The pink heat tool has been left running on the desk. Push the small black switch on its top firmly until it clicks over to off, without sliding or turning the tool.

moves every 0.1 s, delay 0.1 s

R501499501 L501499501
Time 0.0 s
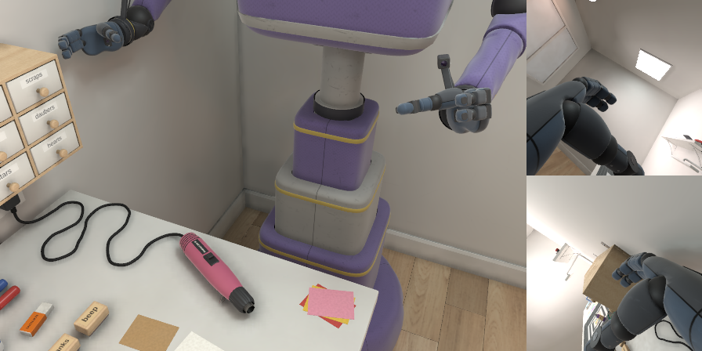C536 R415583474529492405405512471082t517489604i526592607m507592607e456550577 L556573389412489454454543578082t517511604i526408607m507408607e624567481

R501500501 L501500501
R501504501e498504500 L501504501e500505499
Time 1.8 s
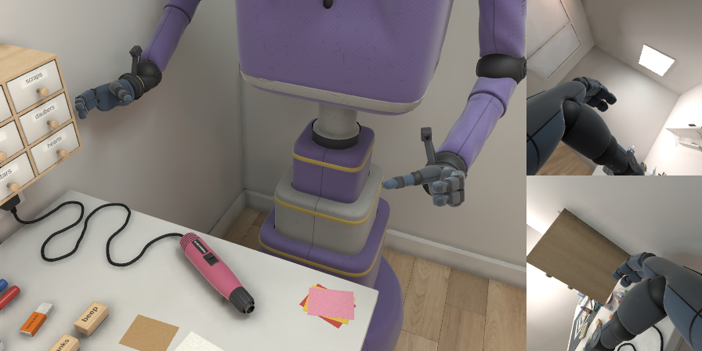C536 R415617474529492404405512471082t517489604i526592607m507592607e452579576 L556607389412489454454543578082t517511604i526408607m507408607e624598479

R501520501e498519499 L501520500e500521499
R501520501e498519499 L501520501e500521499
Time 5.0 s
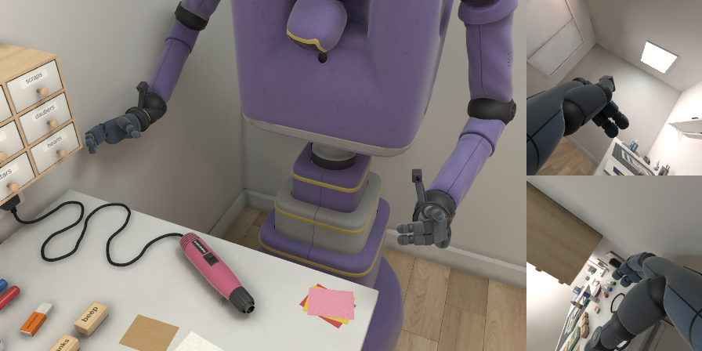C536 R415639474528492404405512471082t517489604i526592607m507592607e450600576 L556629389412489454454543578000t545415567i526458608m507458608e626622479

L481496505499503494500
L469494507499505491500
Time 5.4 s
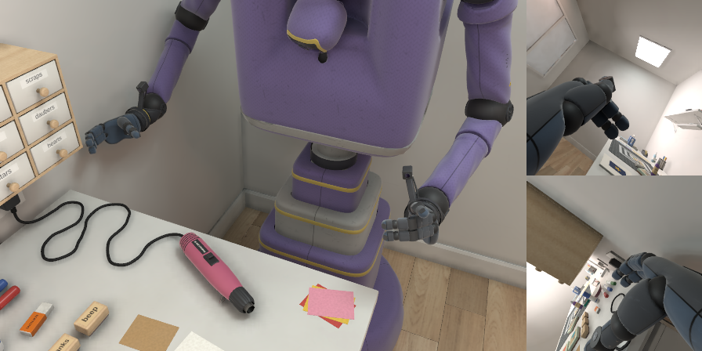C536 R415639474528492404405512471082t517489604i526592607m507592607e450600576 L548628390409495458461547579000t544416567i526459607m507459607e624623479

L448492511498508485500
L446493511498508484500
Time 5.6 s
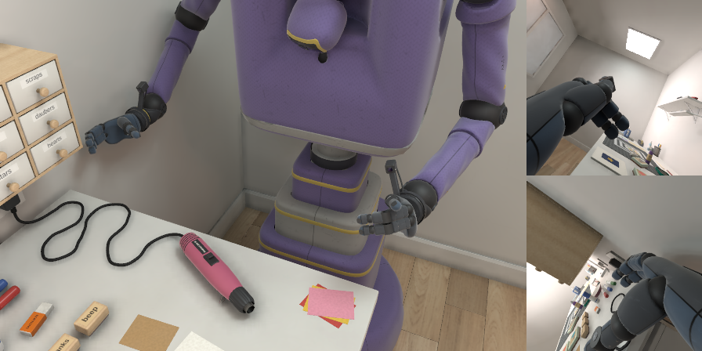C536 R415639474528492404405512471082t517489604i526592607m507592607e450600576 L541627392408502461467550580000t544416567i526459607m507459607e620624478

L446494511498508484500
L446496511498509484500
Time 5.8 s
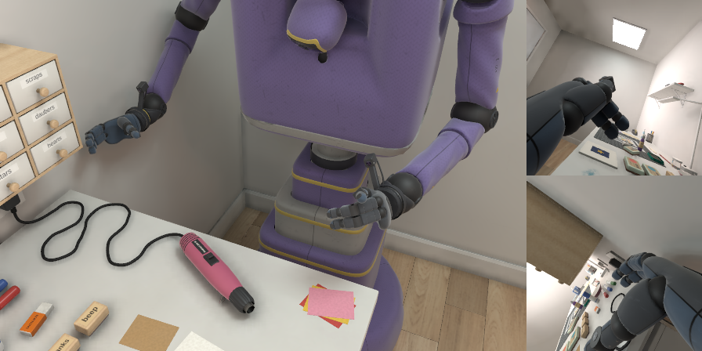C536 R415639474528492404405512471082t517489604i526592607m507592607e450600576 L527626395406514468481556581000t544416567i526459607m507459607e615625477

L445499511498509484500
L447505509498508484500
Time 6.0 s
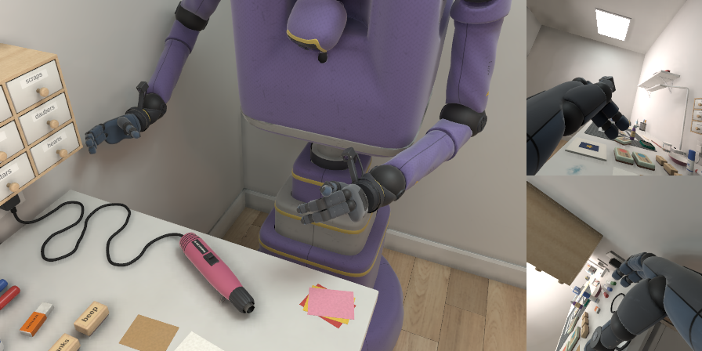C536 R415639474528492404405512471082t517489604i526592607m507592607e450600576 L515625397407525473493559581000t544416567i526459607m507459607e608626475

L447510508499508484500
L453516506499508485500
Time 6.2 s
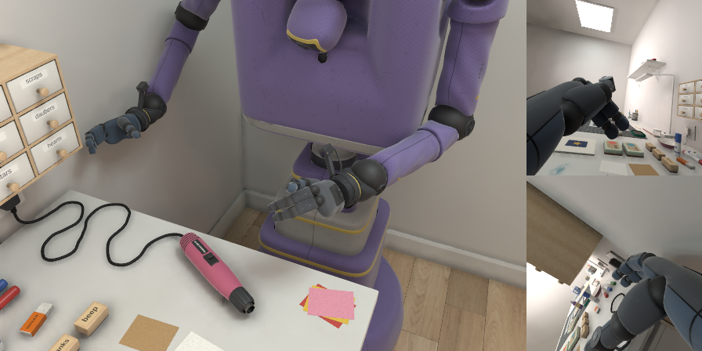C536 R415639474528492404405512471082t517489604i526592607m507592607e450600576 L503627399409535478505560580000t544416567i526459607m507459607e601627473

L461521504499507486500
L472523502498506488500
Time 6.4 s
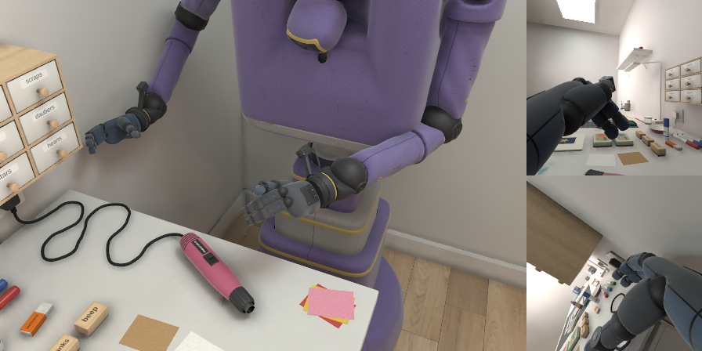C536 R415639474528492404405512471082t517489604i526592607m507592607e450600576 L492630401412545483516560578000t544416567i526459607m507459607e594626470

L480522500499505490500
L490515500499503494500
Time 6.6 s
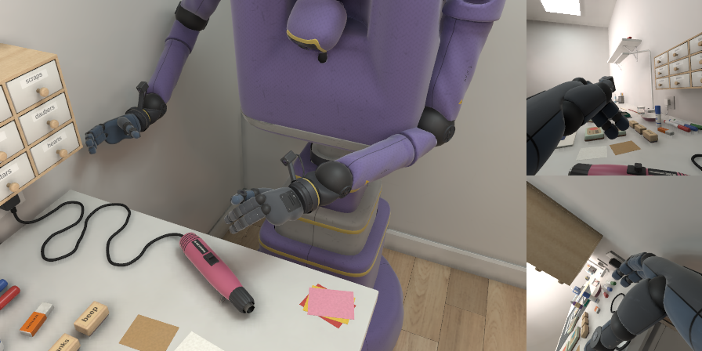C536 R415639474528492404405512471082t517489604i526592607m507592607e450600576 L486636401416553486525559577000t544416567i526459607m507459607e589625466

L497505500
hold
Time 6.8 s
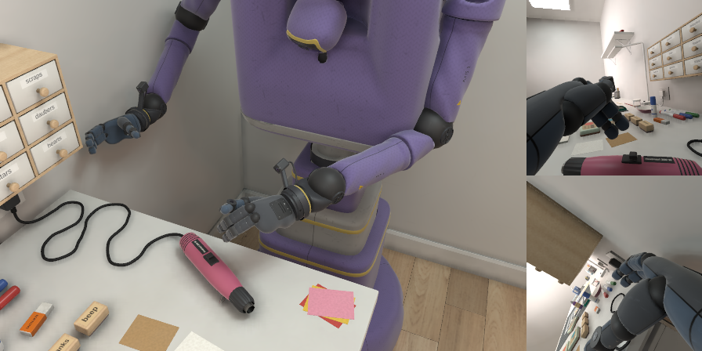C536 R415639474528492404405512471082t517489604i526592607m507592607e450600576 L483640401419557488530558576000t544416567i526459607m507459607e588625463

L501499501
hold
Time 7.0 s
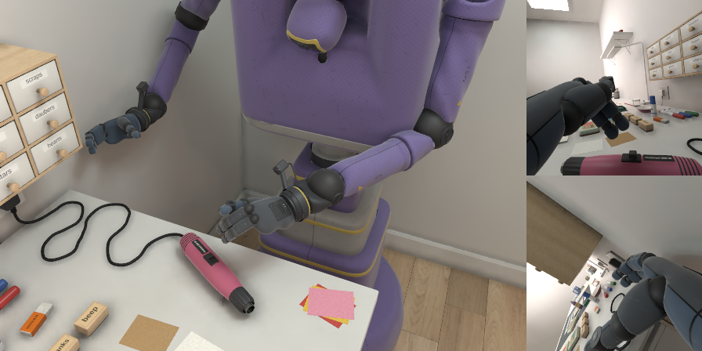C536 R415639474528492404405512471082t517489604i526592607m507592607e450600576 L483640401419557488530558575000t544416567i526459607m507459607e588625463

hold
L500498501
L500498502
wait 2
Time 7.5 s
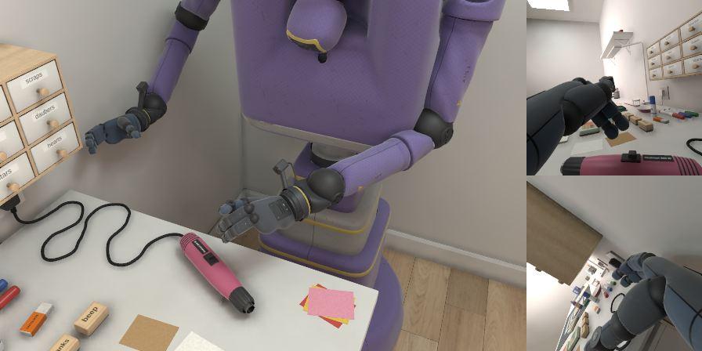C536 R415639474528492404405512471082t517489604i526592607m507592607e450600576 L483640401419557488530558575000t544416567i526459607m507459607e588625463

hold
hold
Le502499496
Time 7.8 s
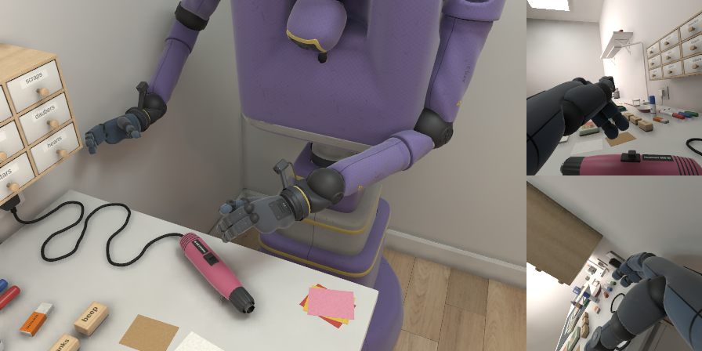C536 R415639474528492404405512471082t517489604i526592607m507592607e450600576 L483640401419557488530558575000t544416567i526459607m507459607e588625463

hold
Le504499494
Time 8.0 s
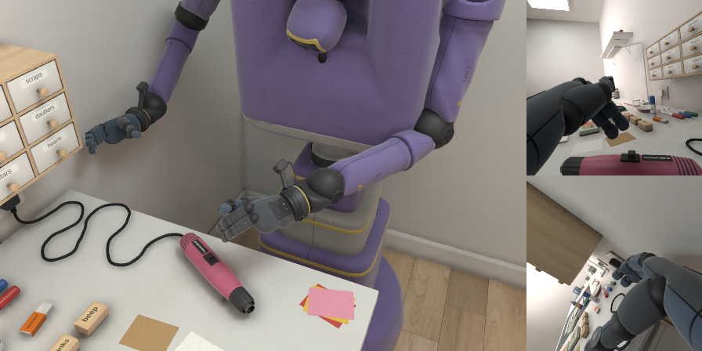C536 R415639474528492404405512471082t517489604i526592607m507592607e450600576 L483640402419557488530558575000t544416567i526459607m507459607e588624463

hold
L501498500e504499493
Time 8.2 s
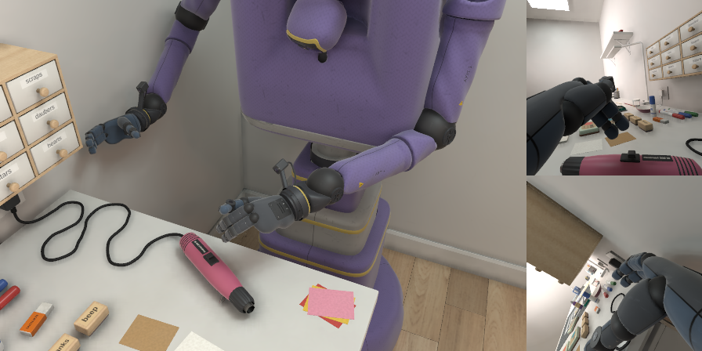C536 R415639474528492404405512471082t517489604i526592607m507592607e450600576 L483640402419557488530558575000t544416567i526459607m507459607e589624462

Le504499492
hold
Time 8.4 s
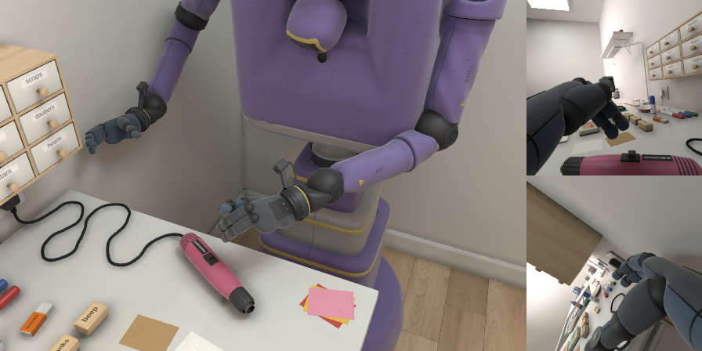C536 R415639474528492404405512471082t517489604i526592607m507592607e450600576 L483640401419557488530558575000t544416567i526459607m507459607e589624461

Le504499494
hold
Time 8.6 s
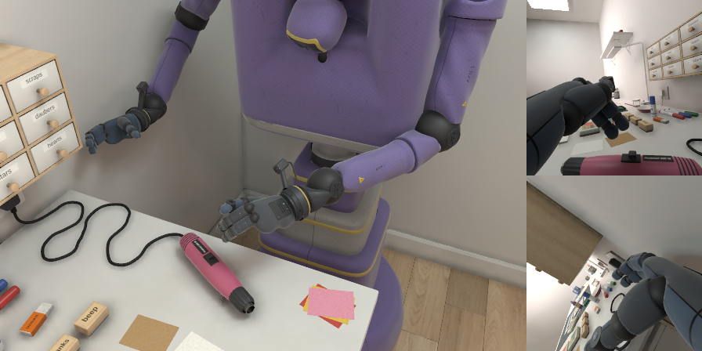C536 R415639474528492404405512471082t517489604i526592607m507592607e450600576 L483640401419557488530558575000t544416567i526459607m507459607e590624460

Le504499491
hold
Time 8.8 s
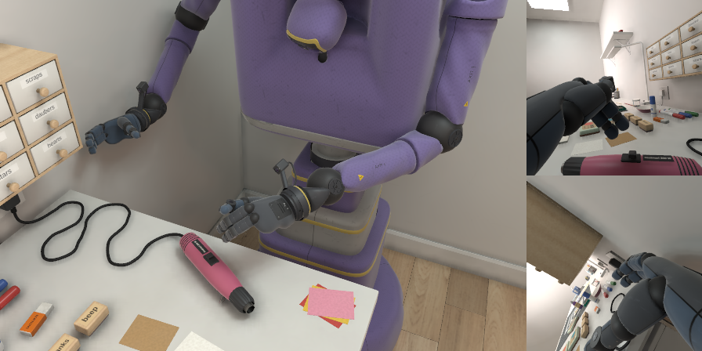C536 R415639474528492404405512471082t517489604i526592607m507592607e450600576 L483640401419557488530558575000t544416567i526459607m507459607e591624459

Le505498490
hold
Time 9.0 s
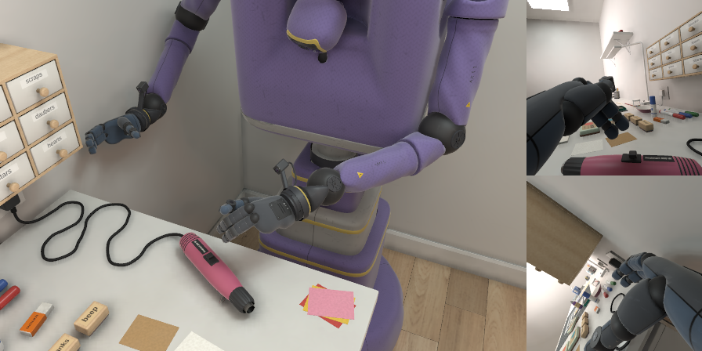C536 R415639474528492404405512471082t517489604i526592607m507592607e450600576 L483640401419557488530558575000t544416567i526459607m507459607e592624457

L501499500500500499500e506496487
Le507495484
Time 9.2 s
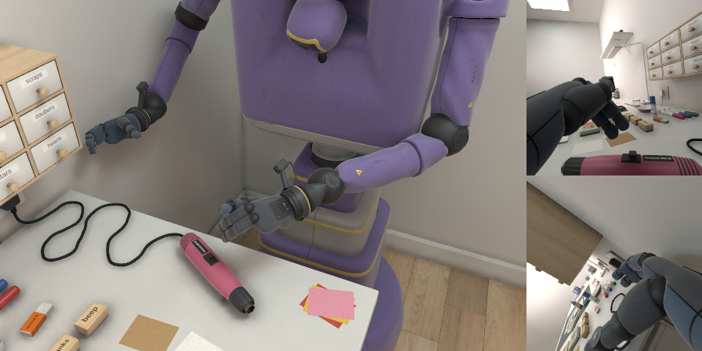C536 R415639474528492404405512471082t517489604i526592607m507592607e450600576 L483640402419557488530558576000t544416567i526459607m507459607e593623455

Le507495483
Le506494482
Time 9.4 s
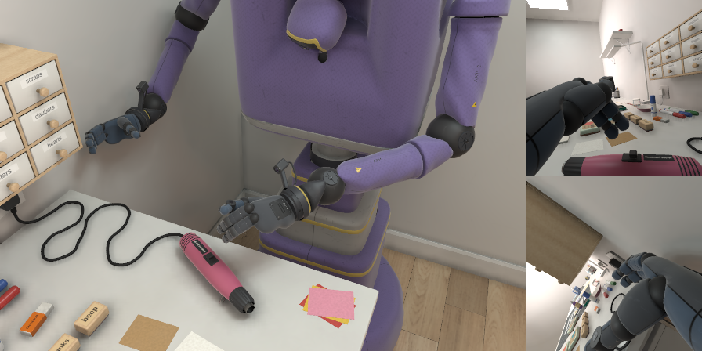C536 R415639474528492404405512471082t517489604i526592607m507592607e450600576 L483640401419558488531558575000t544416567i526459607m507459607e594622452

Le506492479
L500498500e506491478
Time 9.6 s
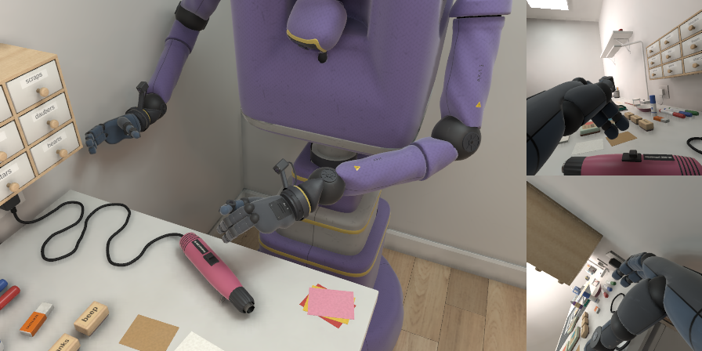C536 R415639474528492404405512471082t517489604i526592607m507592607e450600576 L483640402419558488531558575000t544416567i526459607m507459607e596621448

Le505489476
Le504487474
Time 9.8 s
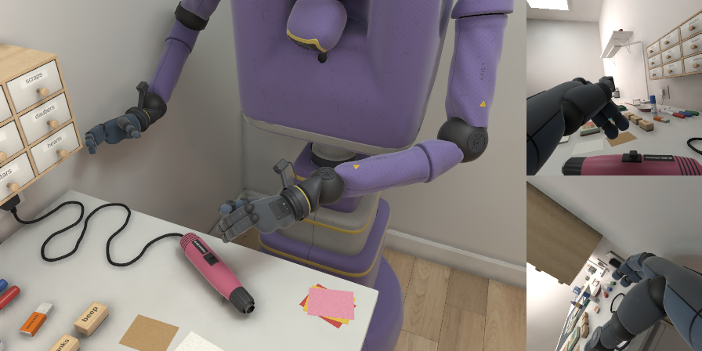C536 R415639474528492404405512471082t517489604i526592607m507592607e450600576 L483640401419558488531558575000t544416567i526459607m507459607e597619444

L497500501e499487478
L488504501e487493489
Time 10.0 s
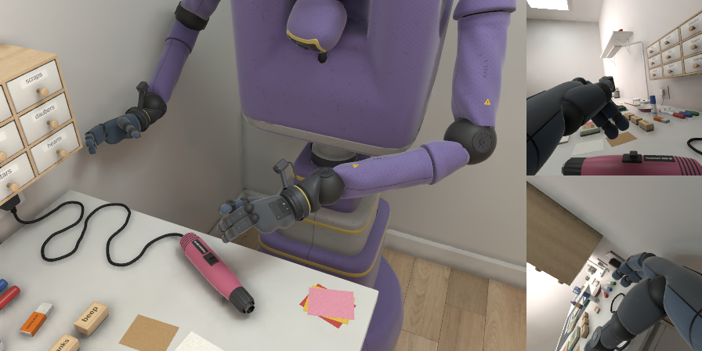C536 R415639474528492404405512471082t517489604i526592607m507592607e450600576 L483640402419558488531558575000t544416567i526459607m507459607e598617438

L482509501e478497497
L482513502e476500504
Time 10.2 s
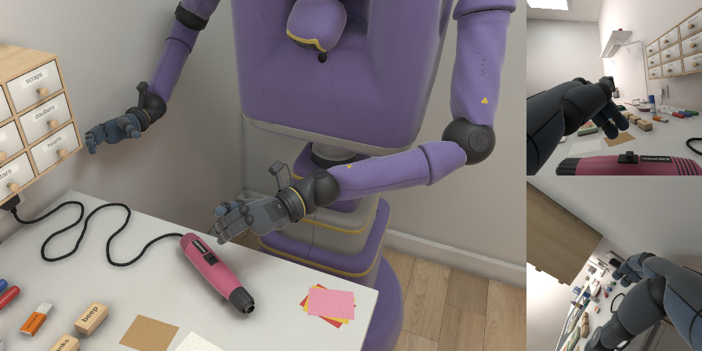C536 R415639474528492404405512471082t517489604i526592607m507592607e450600576 L480641402419558488531558576000t544416567i526459607m507459607e596615435

L486515502e480501506
L493514502
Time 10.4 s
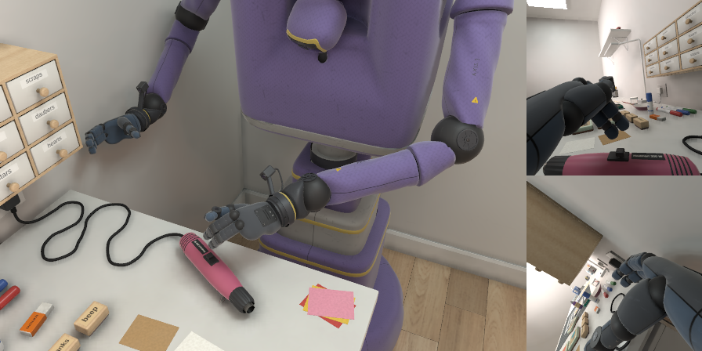C536 R415639474528492404405512471082t517489604i526592607m507592607e450600576 L477644402419558489531558575000t544416567i526459607m507459607e591615436

L499511501
L501509500
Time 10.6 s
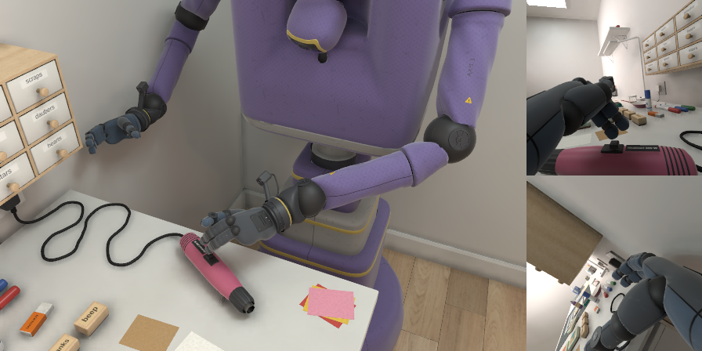C536 R415639474528492404405512471082t517489604i526592607m507592607e450600576 L475648402419558489531558575000t544416567i526459607m507459607e588615437

L501508500
L503508499
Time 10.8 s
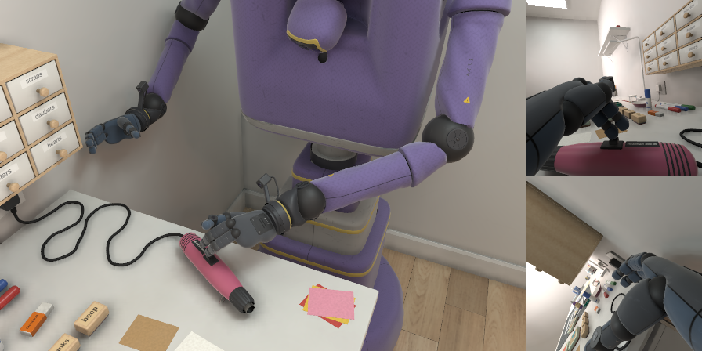C536 R416639474528492404405512471082t517489604i526592607m507592607e450600576 L475649402419557489531558575000t544416567i526459607m507459607e587615438

L504505497
L505505496501499499500
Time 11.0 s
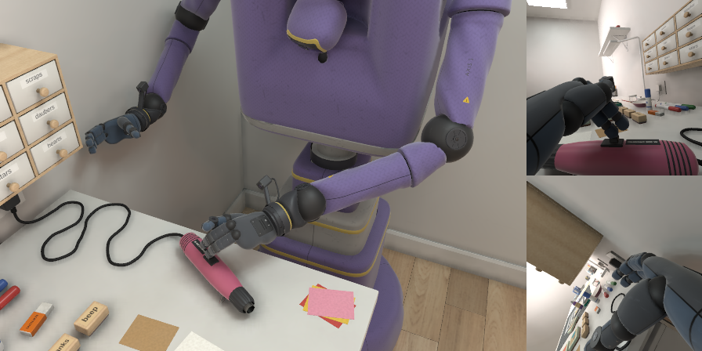C536 R416639474528492404405512471082t517489604i526592607m507592607e450600576 L475649402419557489530559575000t544416567i526459607m507459607e586615438

L504505497
hold
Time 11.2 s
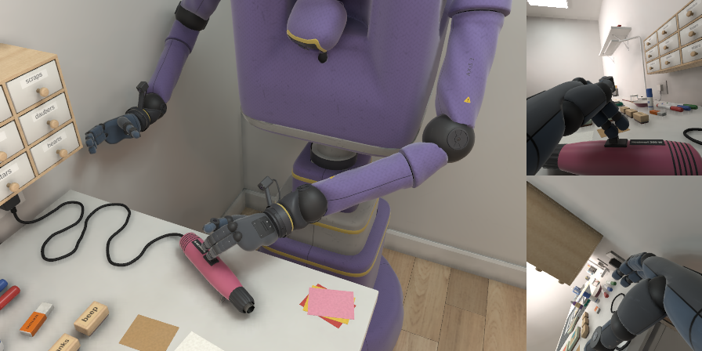C536 R416639474528492404405512471082t517489604i526592607m507592607e450600576 L476649401419557488530558576000t544416567i526459607m507459607e587615437

L502505500500500499500m500501500
hold
hold
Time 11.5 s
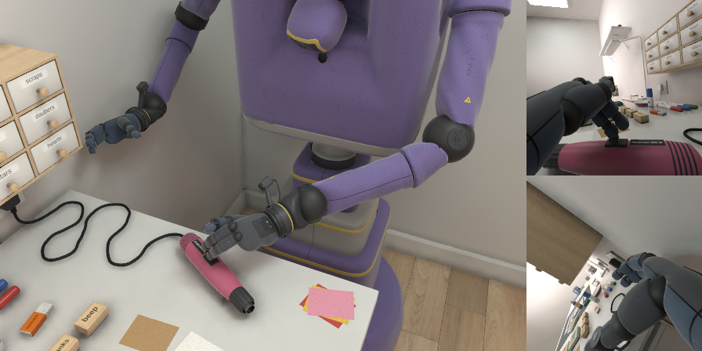C536 R416639474528492404405512471082t517489604i526592607m507592607e450600576 L476649401419557488530558576000t544416567i526459607m507459607e587615437

L502497500
L501488501
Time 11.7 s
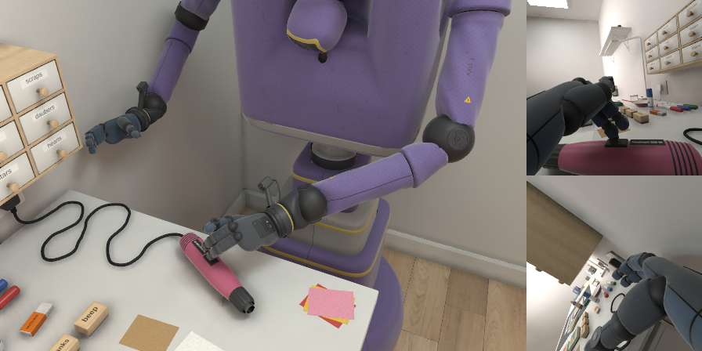C536 R415639474528492404405512471082t517489604i526592607m507592607e450600576 L476649401419557488530558575000t544416567i526459607m507459607e587615437

L502478501
L504468502
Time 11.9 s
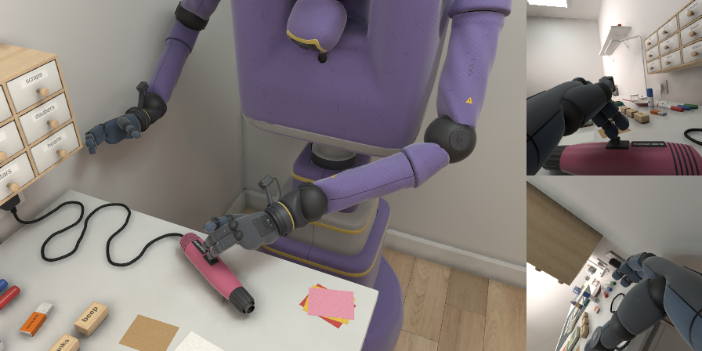C536 R415639474528492404405512471082t517489604i526592607m507592607e450600576 L476648401419558488530558576000t544416567i526459607m507459607e588615437

L510461502e520491483
L515457503e525486477
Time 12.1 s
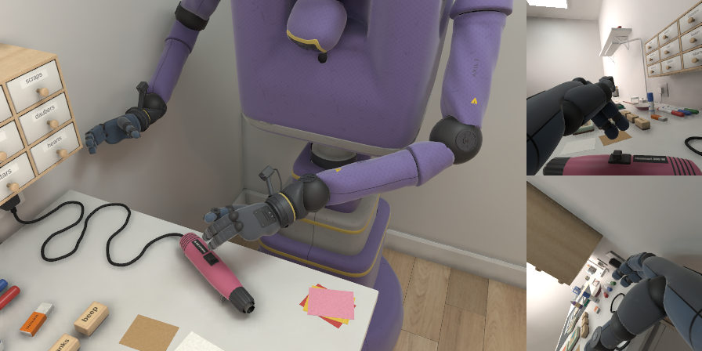C536 R415639474528492404405512471082t517489604i526592607m507592607e450600576 L477642401419558488530558576000t544416567i526460607m507460607e591615436

L521457505e528484477
L524459505e529484480
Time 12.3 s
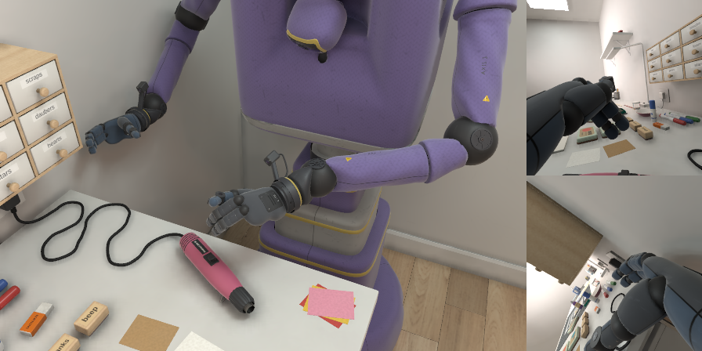C536 R416639474528492404405512471082t517489604i526592607m507592607e450600576 L479635401419558488530558576000t544416567i526460607m507460607e596612431

L523465505e526486485
L519474504e521489489
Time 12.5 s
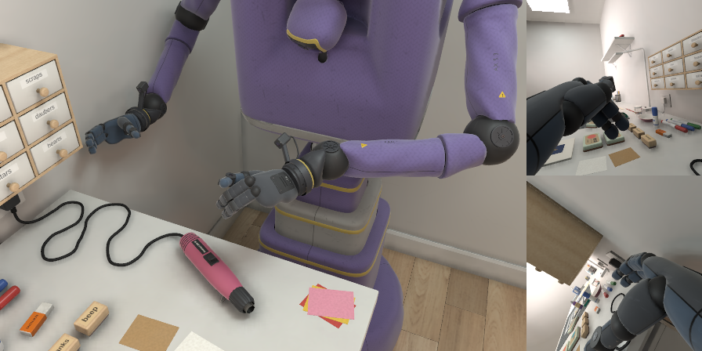C536 R415639474528492404405512471082t517489604i526592607m507592607e450600576 L485624402419558488530558576000t544416567i526460607m507460607e603608426

L512485503e512493494
hold
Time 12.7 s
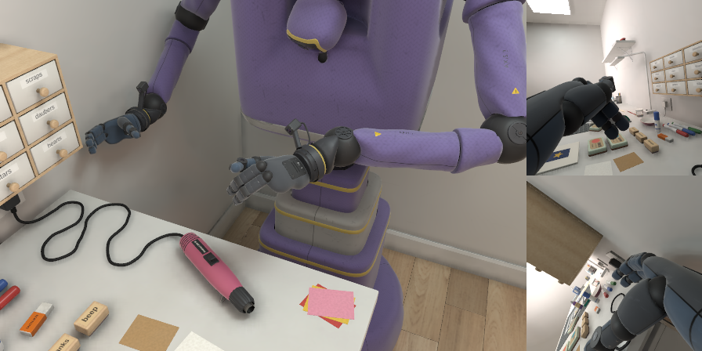C536 R415639474528492404405512471082t517489604i526592607m507592607e450600576 L489619403419558488530558576000t544416567i526460607m507460607e607606424

hold
hold
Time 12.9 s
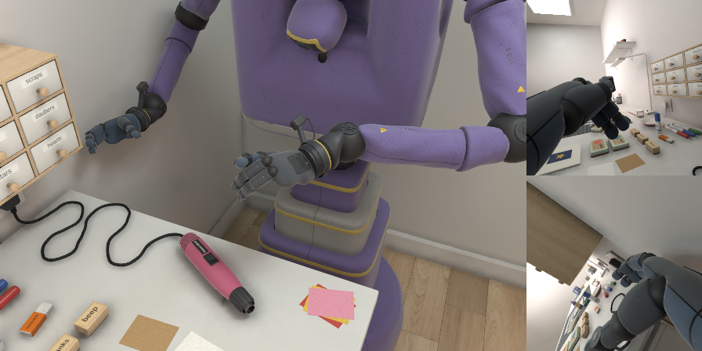C536 R415639474528492404405512471082t517489604i526592607m507592607e450600576 L491617403419558488530558576000t544416567i526460607m507460607e609605423

hold
hold
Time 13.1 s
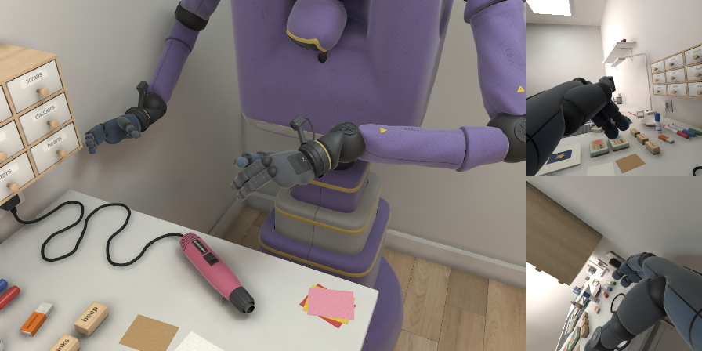C536 R415639474528492404405512471082t517489604i526592607m507592607e450600576 L491617403419558488530558576000t544416567i526460607m507460607e608605423

hold
hold
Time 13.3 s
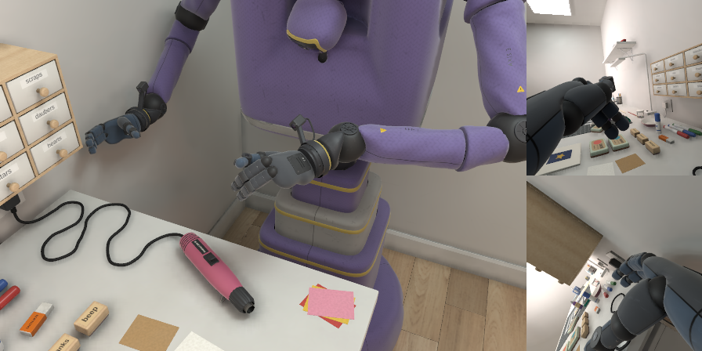C536 R415639474528492404405512471082t517489604i526592607m507592607e450600576 L491617403419558488530558576000t544416567i526460607m507460607e608605423

hold
hold
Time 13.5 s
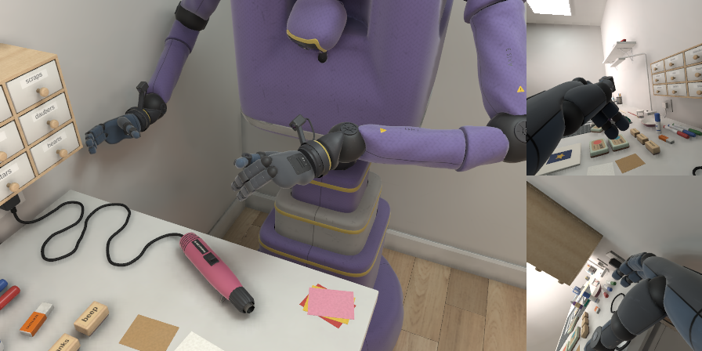C536 R415639474528492404405512471082t517489604i526592607m507592607e450600576 L491617403419558488530558576000t544416567i526460607m507460607e608605423

hold
hold
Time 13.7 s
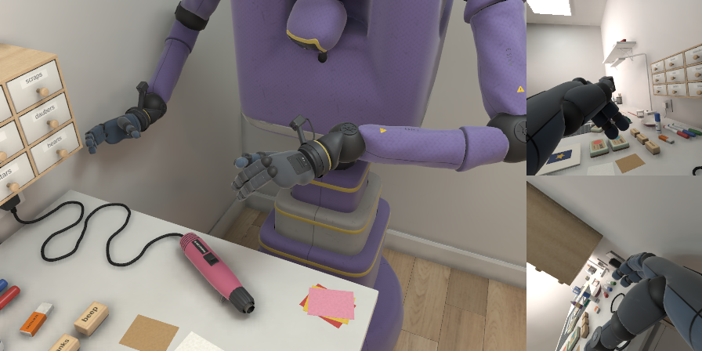C536 R415639474528492404405512471082t517489604i526592607m507592607e450600576 L491617403419558488530558576000t544416567i526460607m507460607e608605423

done
